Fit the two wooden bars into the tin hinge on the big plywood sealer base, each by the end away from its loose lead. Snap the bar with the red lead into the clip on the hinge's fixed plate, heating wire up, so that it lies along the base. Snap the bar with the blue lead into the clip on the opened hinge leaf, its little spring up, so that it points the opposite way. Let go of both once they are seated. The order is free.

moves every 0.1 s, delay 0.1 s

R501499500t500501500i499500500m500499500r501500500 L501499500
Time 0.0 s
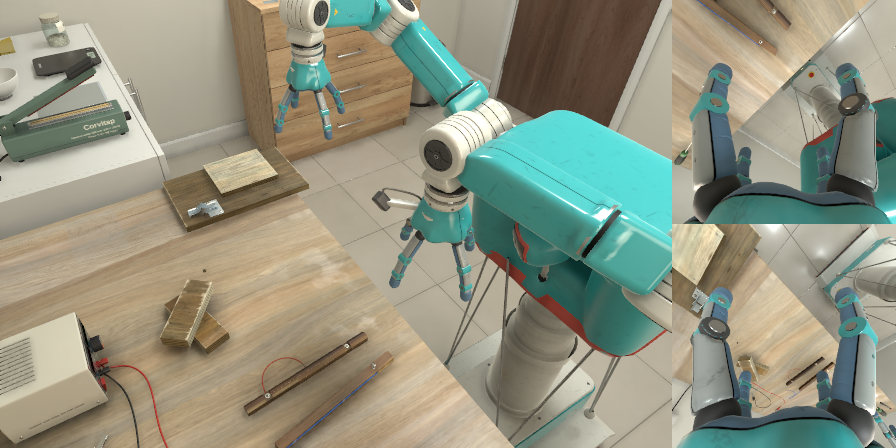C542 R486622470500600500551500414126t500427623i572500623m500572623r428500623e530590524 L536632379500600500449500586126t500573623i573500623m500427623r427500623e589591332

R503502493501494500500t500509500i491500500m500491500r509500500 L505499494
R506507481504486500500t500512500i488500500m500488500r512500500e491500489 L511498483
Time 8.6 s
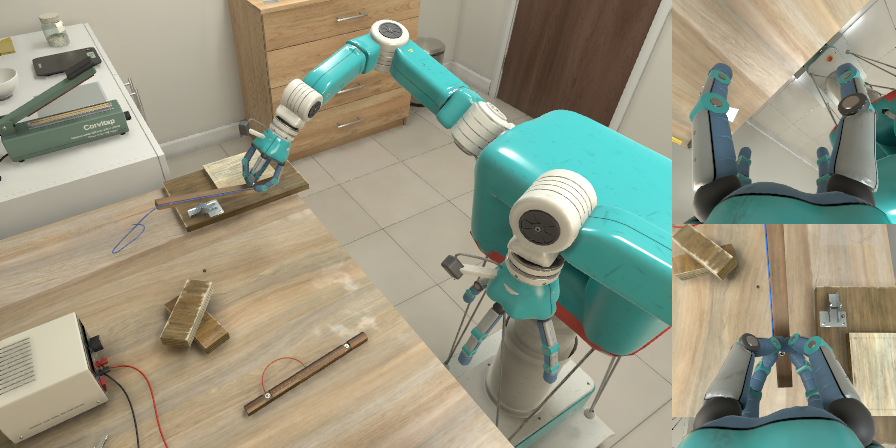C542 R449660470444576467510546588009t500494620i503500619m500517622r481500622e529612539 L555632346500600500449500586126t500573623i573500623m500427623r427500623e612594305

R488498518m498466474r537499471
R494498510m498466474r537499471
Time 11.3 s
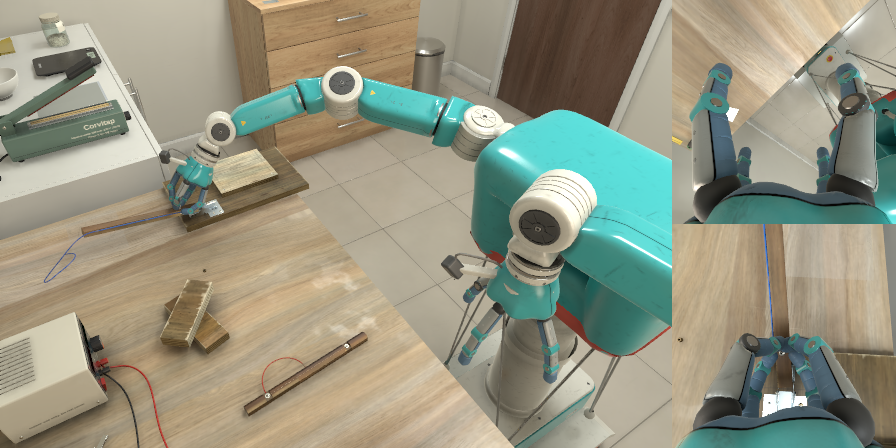C542 R404680471446576464506546589009t500494620i503500619m500517622r481500622e503625506 L555632346500600500449500586126t500573623i573500623m500427623r427500623e612594305

Rm496466474r538497469
Rm496466474r538497469
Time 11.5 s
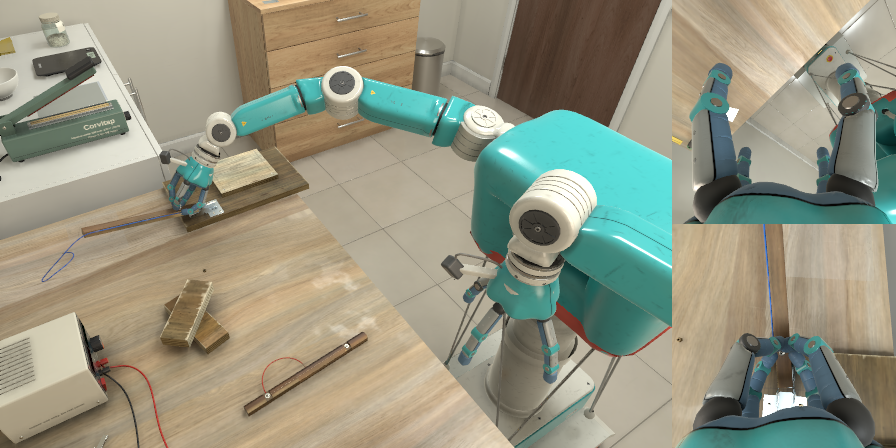C542 R404680471446576464505546589009t500494620i503500619m500517622r481500622e503625506 L555632346500600500449500586126t500573623i573500623m500427623r427500623e612594305

Rm496466474r538497469
Rm496466474r538497469
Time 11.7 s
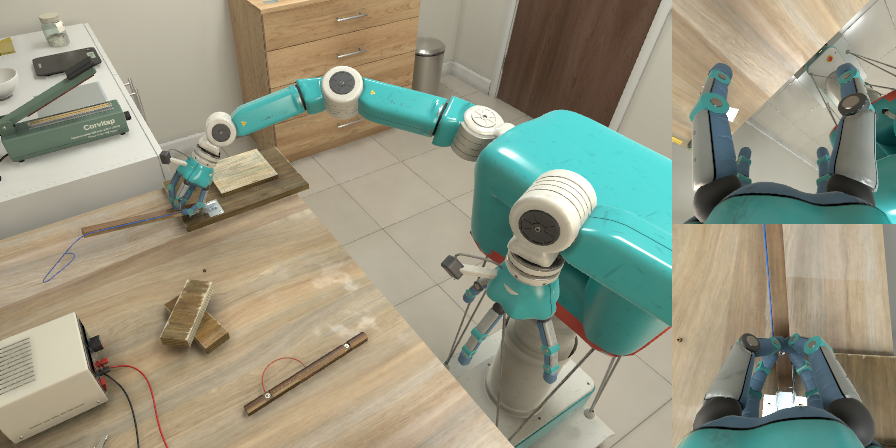C542 R404680471446576464505546589009t500494620i503500619m500517622r481500622e503625506 L555632346500600500449500586126t500573623i573500623m500427623r427500623e612594305

Rm496466474r538497469
R500497501m496466474r538497469
Rm496466474r538497469
Rm496466474r538497469
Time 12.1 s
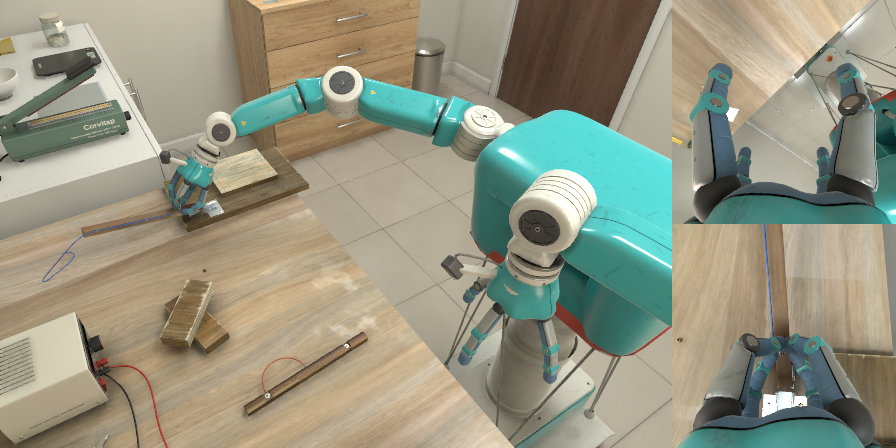C542 R404680471446576464505546589009t500494620i503500619m500517622r481500622e503625506 L555632346500600500449500586126t500573623i573500623m500427623r427500623e612594305

R501498500m496466474r538497469
Rm496466474r538497469
Rm495467474r538497469
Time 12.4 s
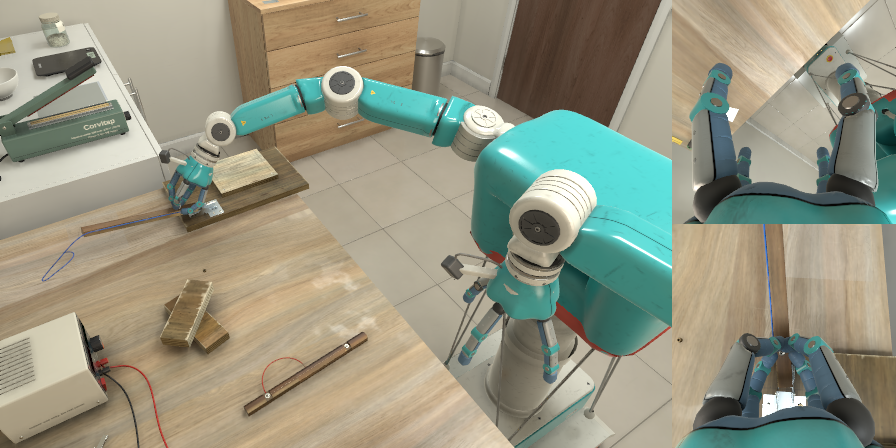C542 R404680471446576464505546589009t500494620i503500619m500517622r481500622e503625506 L555632346500600500449500586126t500573623i573500623m500427623r427500623e612594305

R499499500501502498500m495467474r538497469
R498499500503505495500m495467475r538497469
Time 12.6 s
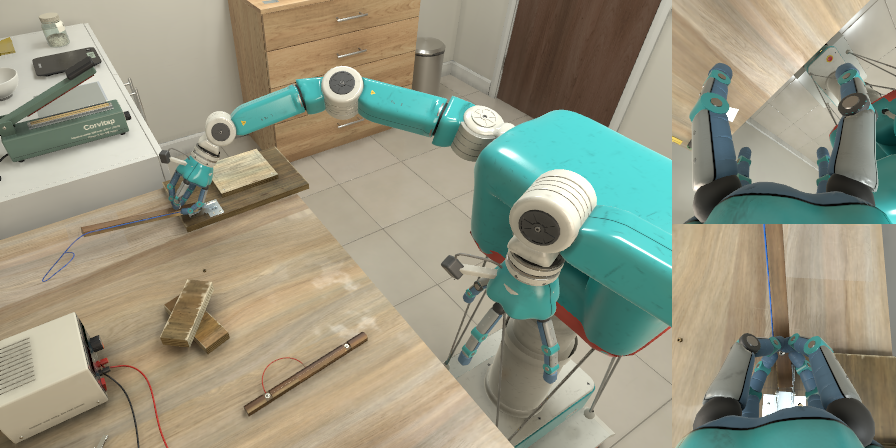C542 R404680471446576464506546589009t500494620i503500619m500517622r481500622e503625506 L555632346500600500449500586126t500573623i573500623m500427623r427500623e612594305

R497500499504506493500m495467475r538497469
R497500500504506493500m495467475r538497469
